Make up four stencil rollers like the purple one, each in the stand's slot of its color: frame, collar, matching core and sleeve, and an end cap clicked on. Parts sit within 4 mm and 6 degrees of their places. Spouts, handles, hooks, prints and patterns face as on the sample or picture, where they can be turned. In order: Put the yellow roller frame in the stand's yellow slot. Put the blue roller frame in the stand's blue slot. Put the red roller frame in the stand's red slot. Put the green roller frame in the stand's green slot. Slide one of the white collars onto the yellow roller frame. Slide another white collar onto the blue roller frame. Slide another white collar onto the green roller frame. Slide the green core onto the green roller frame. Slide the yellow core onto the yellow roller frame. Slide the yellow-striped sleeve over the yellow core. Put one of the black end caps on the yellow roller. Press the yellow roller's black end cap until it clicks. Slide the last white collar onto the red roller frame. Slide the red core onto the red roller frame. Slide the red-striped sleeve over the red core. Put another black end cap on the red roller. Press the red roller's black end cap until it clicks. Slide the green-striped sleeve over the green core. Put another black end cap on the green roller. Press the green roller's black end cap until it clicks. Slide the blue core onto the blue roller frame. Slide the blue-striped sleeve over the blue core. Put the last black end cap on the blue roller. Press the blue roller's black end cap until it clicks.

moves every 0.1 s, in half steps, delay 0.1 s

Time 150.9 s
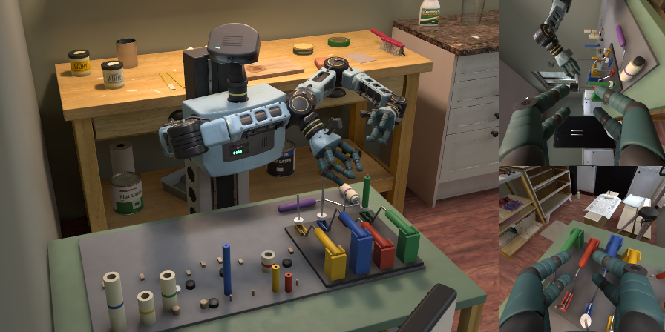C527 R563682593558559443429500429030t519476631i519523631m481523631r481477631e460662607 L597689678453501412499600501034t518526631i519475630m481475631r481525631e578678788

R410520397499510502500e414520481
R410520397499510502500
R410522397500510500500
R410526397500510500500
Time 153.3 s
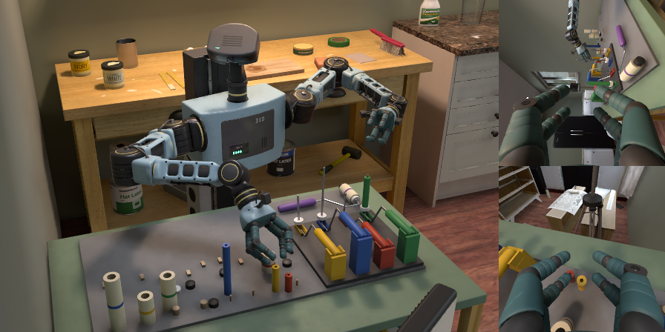C527 R517704538546559434418500443030t519476631i519523631m481523631r481477631e421679603 L597689678453501412499600501034t518526631i519475630m481475631r481525631e578678788

hold
hold
R497510501
R497520501499500497500
R497528501
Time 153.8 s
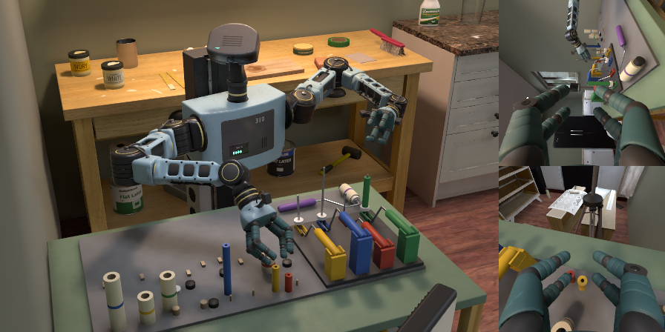C527 R517704538546559433418500443030t519476631i519523631m481523631r481477631e421679603 L597689678453501412499600501034t518526631i519475630m481475631r481525631e578678788

R498530499
R500528500
R499524502
R499514502
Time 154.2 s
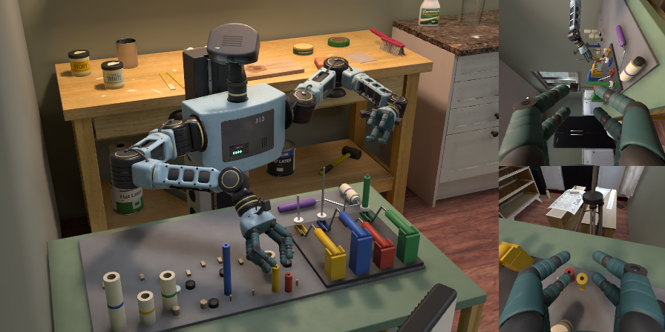C527 R517709538546558433418500443030t519476631i519523631m481523631r481477631e420681603 L597689678453501412499600502034t518526631i519475630m481475631r481525631e578678788

hold
hold
hold
hold
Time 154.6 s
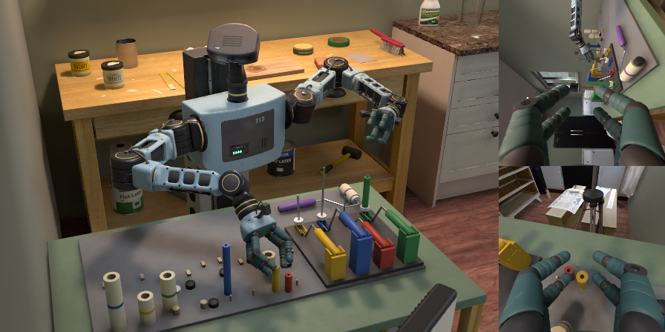C527 R517711538546558433418500443030t519476631i519523631m481523631r481477631e420682603 L597689678453501412499600501034t518526631i519475630m481475631r481525631e578678788

Rt500504500i500497500m500494501r500506501
Rm500486496r500514496
Rm500486496r500514496
Rm500486495r500514495
Rm500487494r500513494
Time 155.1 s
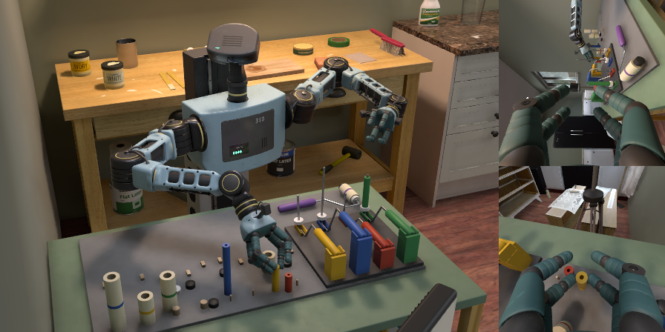C527 R517711538546558433418500443024t519480631i519520631m481514629r481485629e420682603 L597689678453501412499600501034t518526631i519475630m481475631r481525631e578678788

hold
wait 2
Rr500513495
hold
hold
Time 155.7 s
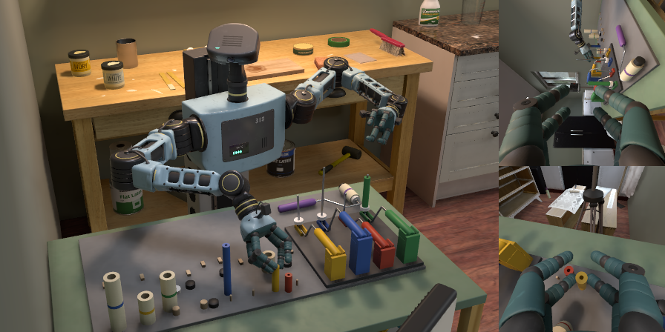C527 R517711538546558433418500443024t519480631i519520631m481514629r481485629e420682603 L597689678453501412499600501034t518526631i519475630m481475631r481525631e578678788

R499482502
R499460502
R499426506
R501400514
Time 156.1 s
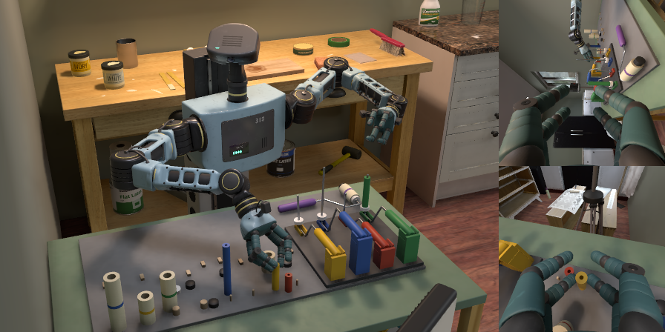C527 R517709538546558433418500443024t519480631i519520631m481514629r481485629e420681603 L597689678453501412499600502034t518526631i519475630m481475631r481525631e578678788

R509392540
R518400571500498500500e508454507
R526418600500496500500e508458507
R530436616500496500500
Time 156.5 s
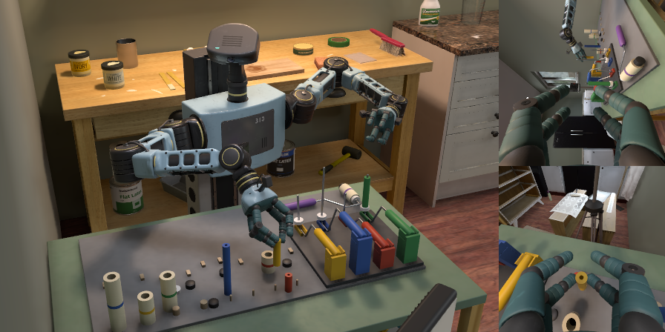C527 R518693543547558433418500443024t519480631i519520631m481514629r481485629e421676603 L597689678453501412499600501034t518526631i519475630m481475631r481525631e578678788

R533450625500496500500
R535458628500494500500
R536460631
R534460630502494501500
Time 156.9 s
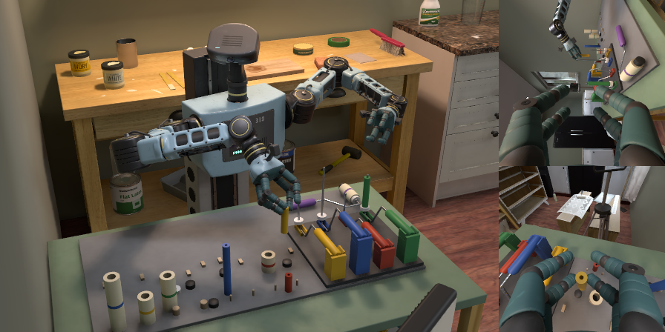C527 R524683563548558434419500441024t519480631i519520631m481513629r481485629e423670604 L597689678453501412499600501034t518526631i519475630m481475631r481525631e578678788

R534462630502494501500
R533466627502494501500
R530478621e548456510
R528490608500496500500
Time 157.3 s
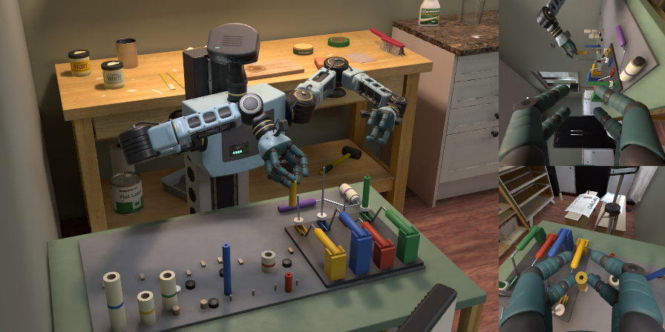C527 R530677584550558436421500438023t519480631i519520631m481513629r481485629e429664605 L597689678453501412499600501034t518526631i519475630m481475631r481525631e578678788

R520510580500496500500
R512524547
R502524520
hold
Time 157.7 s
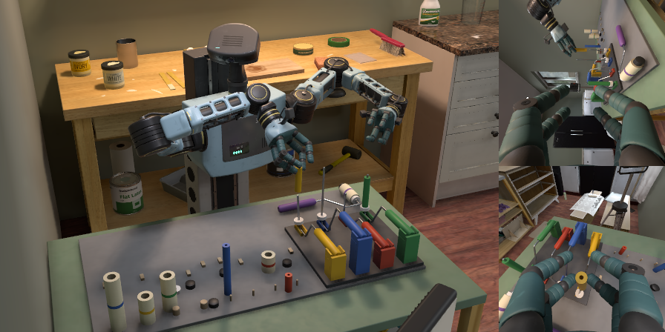C527 R534677599551558437422500437023t519480631i519520631m481513629r481485629e436659606 L597690678453501412499600501034t518526631i519475630m481475631r481525631e578678788

hold
hold
hold
hold
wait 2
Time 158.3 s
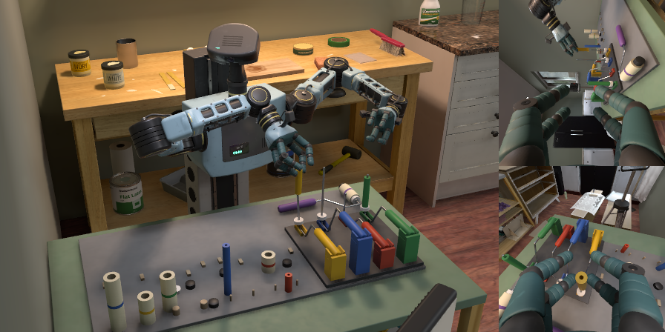C527 R534679599551559437423500437023t519480631i519520631m481513629r481485629e436659606 L597689678453501412499600501034t518526631i519475630m481475631r481525631e578678788

hold
R496502500
R496506502
R496510502
R496510502500498500500
R497510501
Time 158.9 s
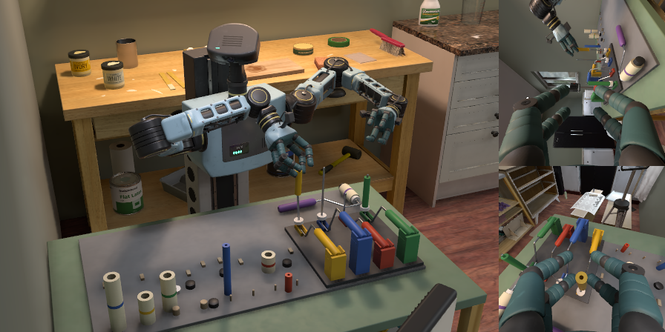C527 R534680600551559437423500437023t519480631i519520631m481513629r481485629e436660605 L597689678453501412499600501034t518526631i519475630m481475631r481525631e578678788

R497510501
hold
hold
hold
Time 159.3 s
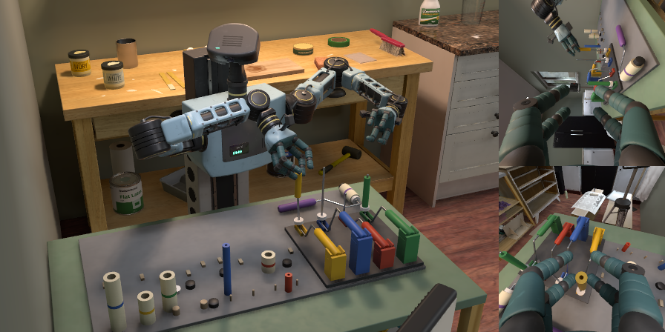C527 R534682600552559438423500436023t519480631i519520631m481513629r481485629e435661605 L597689678453501412499600501034t518526631i519475630m481475631r481525631e578678788

R497500501
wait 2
R499510502
R499522502
R501538503
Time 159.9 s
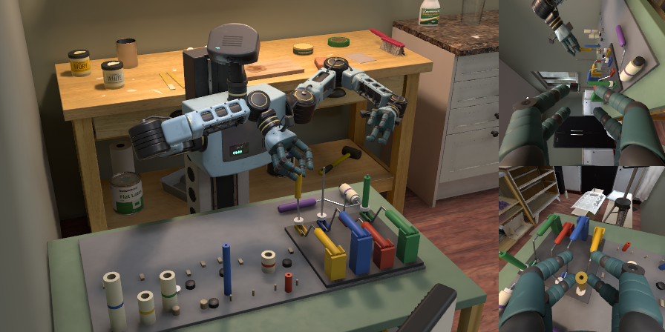C527 R534683600552559438423500436023t519480631i519520631m481513629r481485629e435661605 L597689678453501412499600501034t518526631i519475630m481475631r481525631e578678788

R501550503
R502558504
R502562504
R502558504
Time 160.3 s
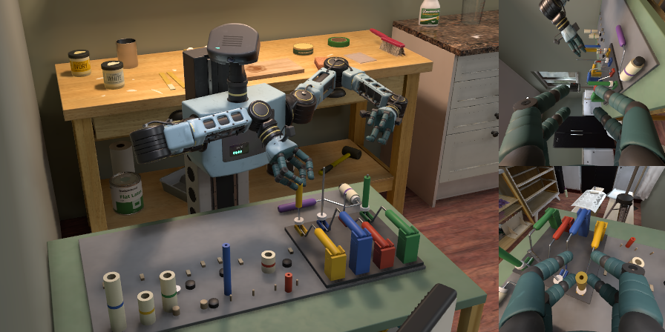C527 R535691600552559438423500436023t519480631i519520631m481513629r481485629e436664604 L597689678453501412499600501034t518526631i519475630m481475631r481525631e578678788

R501552503500502500500
R501540503e509508496
R499528502
R497516501
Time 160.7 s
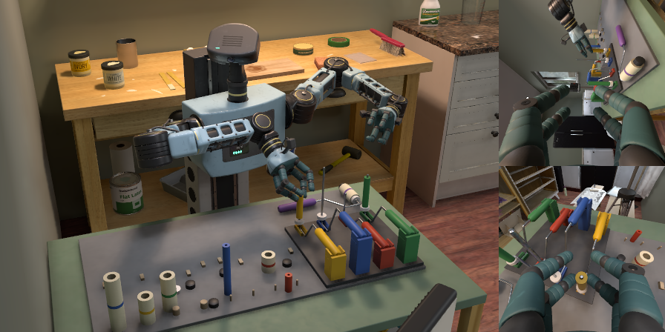C527 R535699600551559437423500437023t519480631i519520631m481513629r481485629e438667602 L597689678453501412499600502034t518526631i519475630m481475631r481525631e578678788

hold
hold
R497500501
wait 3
R497498501m500491496r500510496
R497496501m500497499r500503499
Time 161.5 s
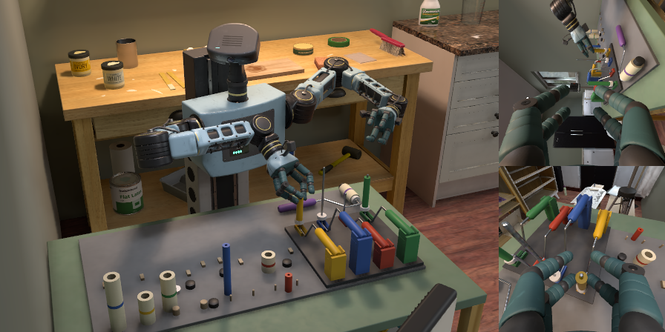C527 R535701600551559437423500437023t519480631i519520631m481513629r481485629e438667602 L597689678453501412499600501034t518526631i519475630m481475631r481525631e578678788

R497492501t500499500i500501500m500501500r500499500
R497486501t500496500i500504500m500503500r500497500
R497470501t500494500i500506500m500505500r500495500
R495456497t500490500i500510500m500514501r500486501
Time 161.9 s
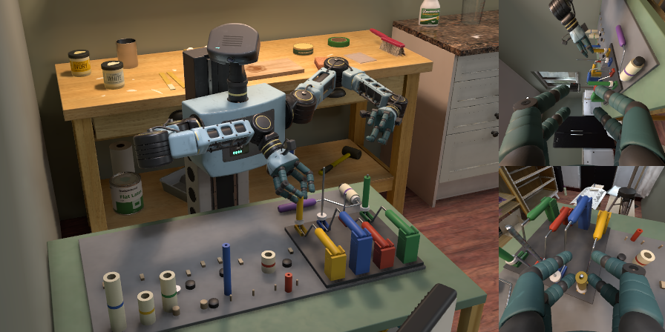C527 R535699600551559437423500437028t519478631i519522631m481516629r481483629e438666603 L597690678453501412499600501034t518526631i519475630m481475631r481525631e578678788

R480440483500508500500m500513502
R461434465502516501500
R435448442502528501500m500506501
R417468425503538499500r500498501
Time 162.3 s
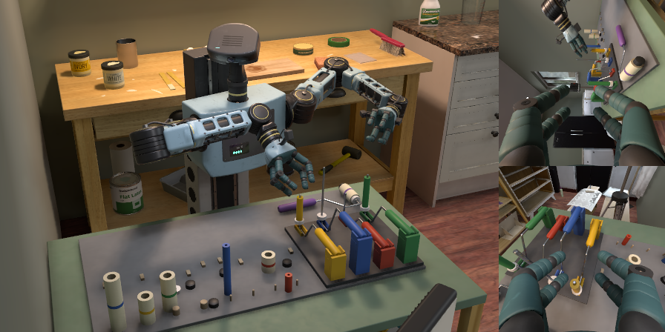C527 R532690597548559435419500441044t519470631i519530631m481528631r481471630e436664604 L597690678453501412499600501034t518526631i519475630m481475631r481525631e578678788

R404488412501544498500e444508508
R400498407501546498500e445510509
R398502406502548501500
R400504407502548501500
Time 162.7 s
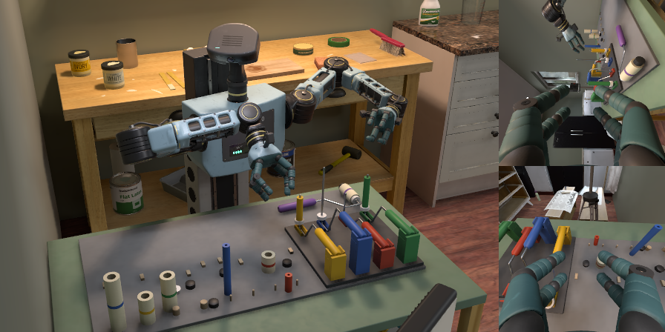C527 R517688582532560426408501461045t519469631i519531631m481530631r481469631e426665605 L597689678453501412499600501034t518526631i519475630m481475631r481525631e578678788

R398504406502548501500
R398504406502548501500
R398506406502548501500
R398506406502548501500
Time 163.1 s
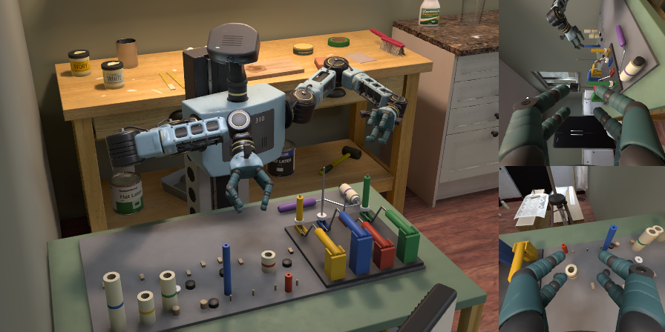C527 R500688567511561422401501487045t519469631i519531631m481531631r481469631e419668606 L597689678453501412499600501034t518526631i519475630m481475631r481525631e578678788

R398508406502548501500
R399508404500548500500e485508505
R399510404500548500500
R401510405500548500500
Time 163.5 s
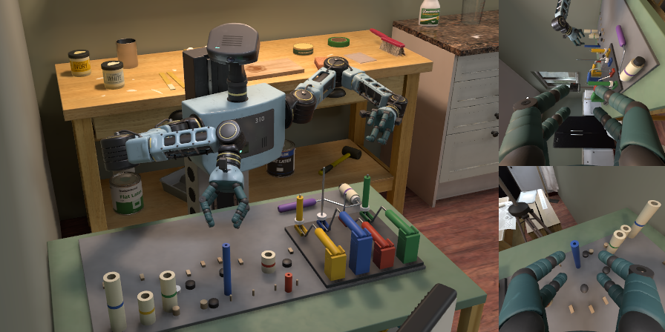C527 R483690551490562423401501513045t519469631i519531631m481531631r481469631e415671607 L597689678453501412499600502034t518526631i519475630m481475631r481525631e578678788

R398510406500546500500
R399514404502546501500
R399516404502546501500
R401518405502546501500
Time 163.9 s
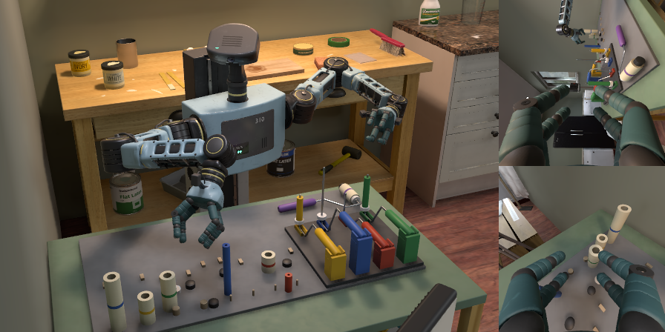C527 R466691535471564429408501539045t519469631i519531631m481531631r481469631e415672607 L597689678453501412499600502034t518526631i519475630m481475631r481525631e578678788

R401520408499546502500
R405522410499544502500
R413532420499540502500
R425540431499534502500
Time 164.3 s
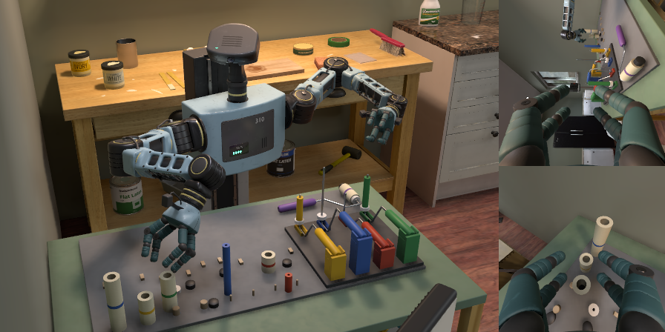C527 R450695520453565440421500561045t519469631i519531631m481531631r481469631e419673605 L597689678453501412499600502034t518526631i519475630m481475631r481525631e578678788

R449546453499522502500
R470544473499512502500
R487530487
R495516497497502501500
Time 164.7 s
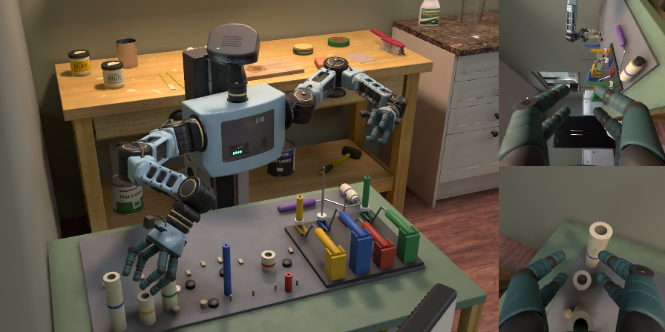C527 R442702512446565446429499571045t519469631i519531631m481531631r481469631e425675602 L597689678453501412499600502034t518526631i519475630m481475631r481525631e578678788

hold
hold
hold
hold
hold
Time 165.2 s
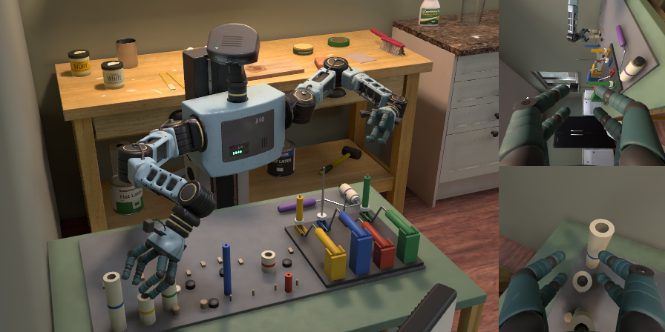C527 R442704512445564446430500571045t519469631i519531631m481531631r481469631e425676602 L597689678453501412499600502034t518526631i519475630m481475631r481525631e578678788

R499498502
R501498503
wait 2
R500508504
R500518504501500498500
R498528503
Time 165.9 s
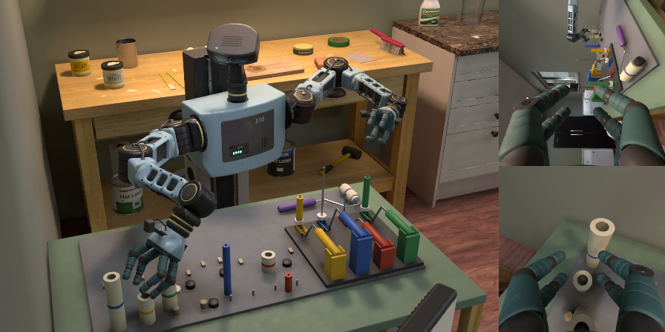C527 R442704512445564446430500571045t519469631i519531631m481531631r481469631e425676602 L597689678453501412499600502034t518526631i519475630m481475631r481525631e578678788

R498530503e498502499
R499528502
R499524502
R499516502
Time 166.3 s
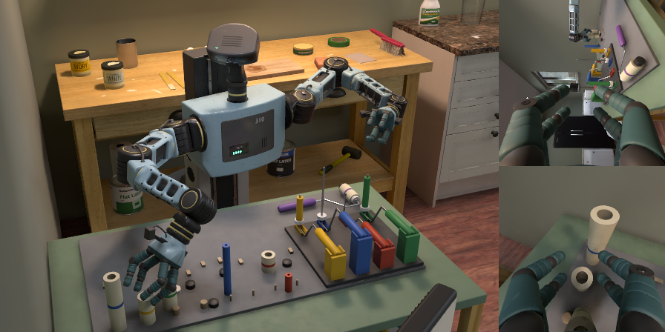C527 R442709512446564446430500571045t519469631i519531631m481531631r481469631e424677602 L597689678453501412499600502034t518526631i519475630m481475631r481525631e578678788

hold
hold
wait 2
Rt500502500i500498500m500490501r500512500
Rm500482496r500518496
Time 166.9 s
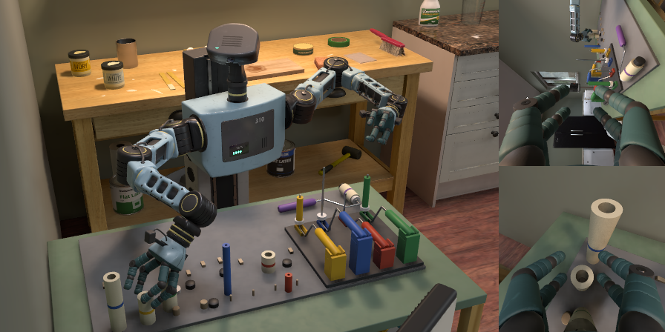C527 R442711512446565446430500571045t519469631i519531631m481531631r481469631e424678602 L597689678453501412499600502034t518526631i519475630m481475631r481525631e578678788

Rt500502500m500482495r500518495
Rm500482494r500518494
Rm500482494r500518494
hold
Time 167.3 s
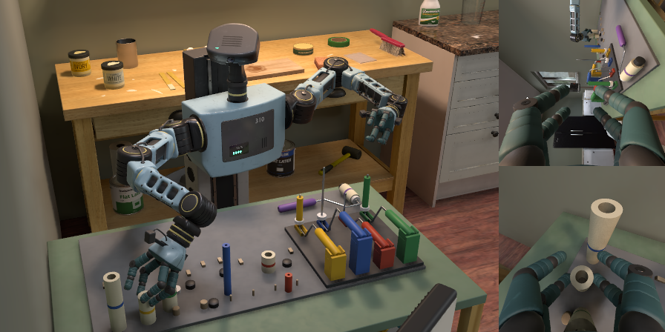C527 R442711512446565446430500571042t519471631i519529631m481522630r481478631e424678602 L597689678453501412499600502034t518526631i519475630m481475631r481525631e578678788

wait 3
R499480502
R499456502
R499420502
R501392503
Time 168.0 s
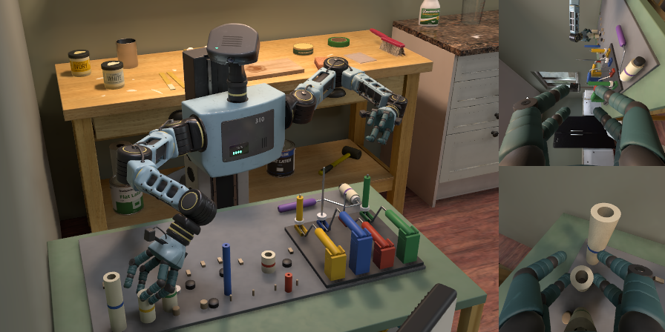C527 R442708512446565446430500571042t519471631i519529631m481522630r481478631e424677602 L597689678453501412499600502034t518526631i519475630m481475631r481525631e578678788

R505372508500498500500
R513368517500494500500
R536384540499482502500
R560406564497472501500
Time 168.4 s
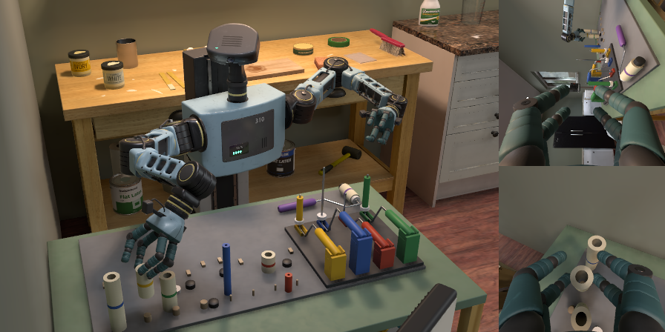C527 R443690513447565446429500570042t519471631i519529631m481522630r481478631e427670603 L597689678453501412499600501034t518526631i519475630m481475631r481525631e578678788

R581434583497462501500
R591456594500458500500
R596474600500456500500
R598484601502454501500
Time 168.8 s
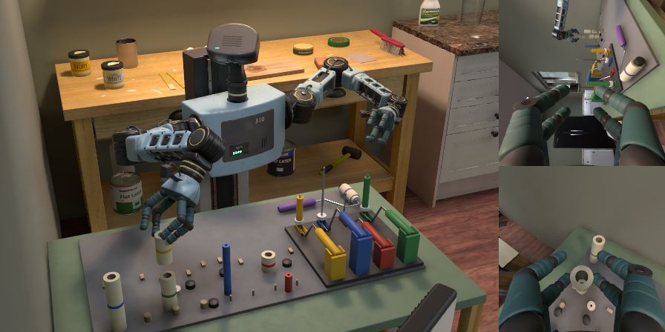C527 R455676524457564436417500556042t519471631i519529631m481522630r481478631e422666606 L597689678453501412499600501034t518526631i519475630m481475631r481525631e578678788

R600490602503454499500
R600492602503452499500e489492507
R601496603501452498500e494490506
R601498603501450498500e500488504
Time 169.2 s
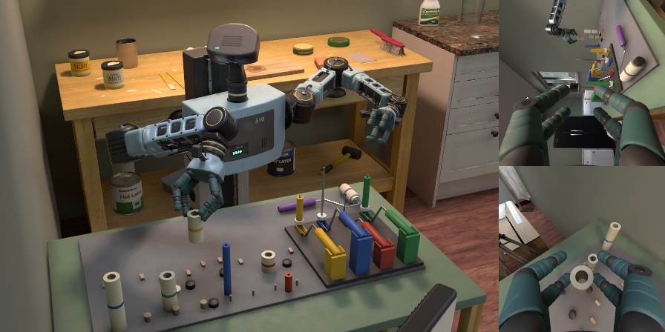C527 R472674541475564427405500532042t519471631i519529631m481522630r481478631e419666607 L597689678453501412499600501034t518526631i519475630m481475631r481525631e578678788

R601498603501450498500e508488502
R601498603503450499500e514488499
R600498602502450501500e520486498
R600498602502450501500e525486497
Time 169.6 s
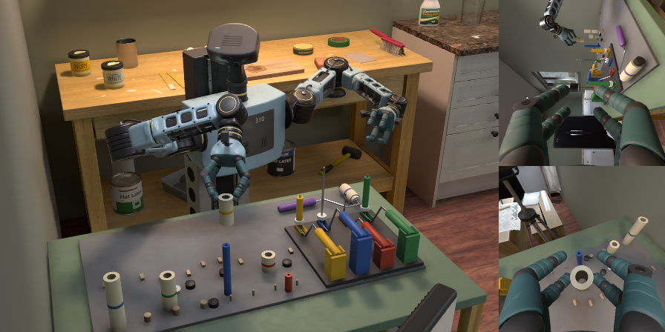C527 R489673557496563423400500505042t519471631i519529631m481522630r481478631e419664608 L597689678453501412499600501034t518526631i519475630m481475631r481525631e578678788

R601498600503450499500e530484497
R601498600503450499500e534484497
R603498601501450498500e540482496
R603498601501450498500e544484496
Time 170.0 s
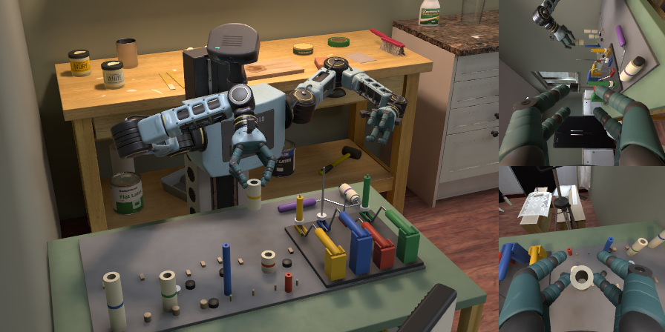C527 R506672573517564425403499477042t519471631i519529631m481522630r481478631e424661607 L597689678453501412499600501034t518526631i519475630m481475631r481525631e578678788

R599500599501450498500e549484497
R597504595503452499500
R591512590503456499500
R580522581501462498500
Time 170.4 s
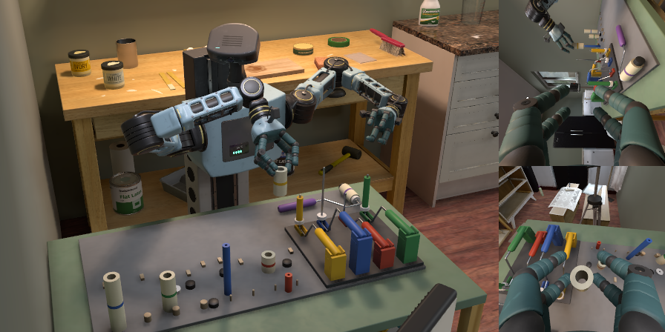C527 R523672589537564432412499452042t519471631i519529631m481522630r481478631e432658607 L597689678453501412499600501034t518526631i519475630m481475631r481525631e578678788

R557534557501472498500
R533540534
R514532515
hold
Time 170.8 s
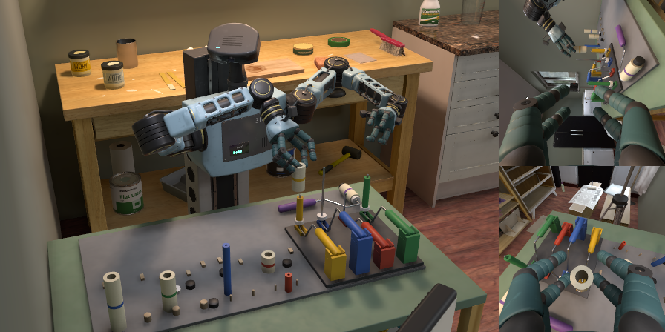C527 R534677600548564440422499438041t519471631i519529631m481522630r481478631e438658606 L597690678453501412499600501034t518526631i519475630m481475631r481525631e578678788

R498506503500498500500
hold
hold
hold
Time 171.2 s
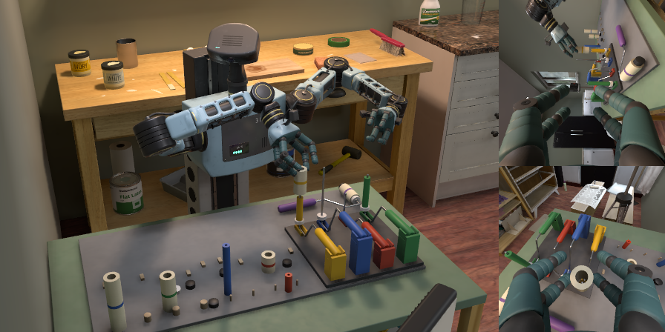C527 R535679601549564440423500436041t519471631i519529631m481522630r481478631e439659606 L597689678453501412499600501034t518526631i519475630m481475631r481525631e578678788

hold
hold
R496500500
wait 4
R498502499
R501506498
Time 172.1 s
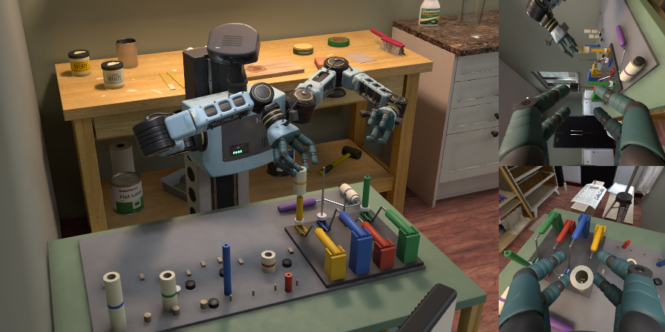C527 R535679601549564441423500436041t519471631i519529631m481522630r481478631e438659606 L597689678453501412499600501034t518526631i519475630m481475631r481525631e578678788

R501512498
R500514500
R497514501501500498500
R497512501
